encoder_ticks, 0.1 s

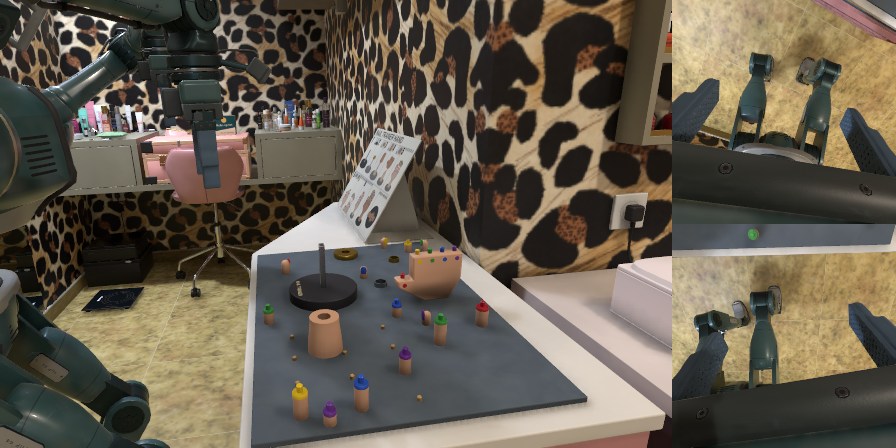R joints -21 128 34 113 -55 84 -141, 378 -292 285, 0 0 -100, 0 -100 0, 110. L joints 126 30 -89 107 126 -98 80, 342 79 343, 0 0 -100, 0 -100 0, 110. Torso joints 377. Base. Camera 332 -930 386, 33 90 -29, 93 -36 -3
1810,3500,2439,3328,1424,3004,441,110,3484,2387,1030,3263,3478,933,2956,110,377,0,0,2048

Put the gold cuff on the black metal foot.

1808,3499,2439,3326,1424,3004,439,110,3483,2385,1029,3260,3478,933,2955,110,377,43,-14,2011
